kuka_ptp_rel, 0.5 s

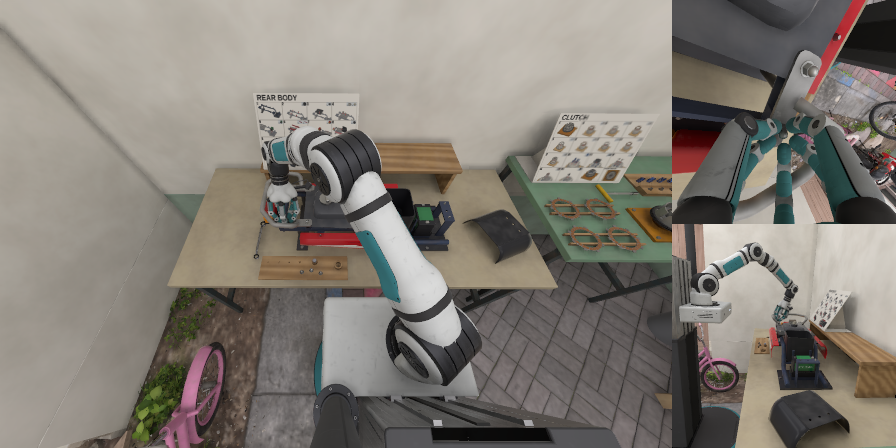R joints -36 50 76 13 73 -119, 493 379 201, -38 0 -93, -79 52 32, 18, tips 0 -18 146, 18 -6 147, 8 13 145, -11 15 147, -17 -6 147. Torso joints 713. Base. Head 0 57. Camera 14 190 906, 54 0 -84, 0 -100 0

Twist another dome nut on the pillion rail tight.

PTP_REL {A1 -0.06, A2 0.31, A3 0.03, A4 -0.14, A5 -0.33, A6 -41.29}
GRIP(21.3)
SET_middle({middle_x 1.0, middle_y 0.2, middle_z 0.4})
